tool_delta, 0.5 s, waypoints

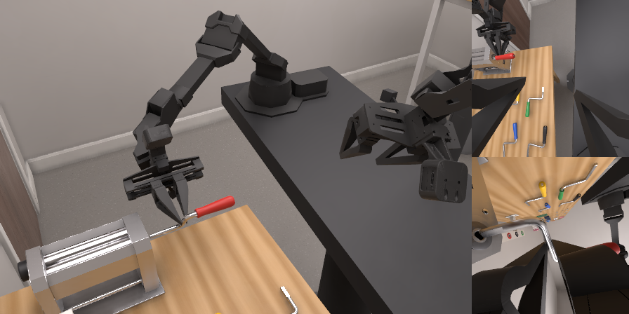R -100 542 518, 43 24 -87, 90 0 45, 8. L 189 387 488, -39 84 38, 92 33 20, 66. Camera 1511, 0 62 79, 100 1 0

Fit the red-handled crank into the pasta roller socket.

R499495500499500500492
